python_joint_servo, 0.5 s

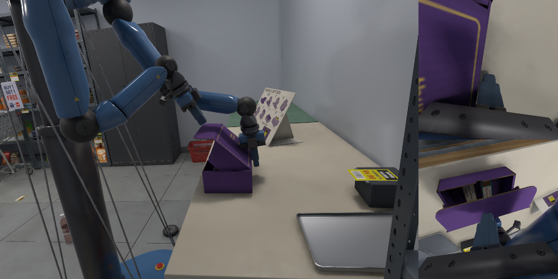R joints -42 -6 127 -8 -94 44, 389 24 1041, 43 20 -88, 2 97 23, 0. L joints -20 27 53 -2 -73 -77, 583 41 852, 13 -1 -99, 98 -13 13, 0. Torso joints 806. Base. Camera 469 -842 1222, -7 96 -28, 99 4 -9
right.servo_j([-0.740, -0.105, 2.220, -0.142, -1.643, 0.769])
right.gripper.move(0.000)
left.servo_j([-0.347, 0.474, 0.928, -0.032, -1.279, -1.346])
left.gripper.move(0.000)
torso.move(0.806)
base.move(0.000, 0.000, 0.000)

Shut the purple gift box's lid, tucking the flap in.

right.servo_j([-0.757, -0.168, 2.100, -0.150, -1.464, 0.811])
left.servo_j([-0.345, 0.480, 0.896, -0.033, -1.247, -1.347])
